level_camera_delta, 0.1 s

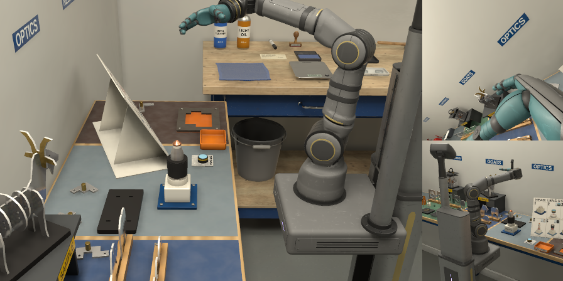R -17 287 1142, -9 0 -100, -95 31 9, 81, tips 13 -10 103, 18 89 104, 3 90 105. Base. Camera 1648, 1 47 88, 100 -1 0

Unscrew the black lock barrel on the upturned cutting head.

R484551479506497463500 B500500500
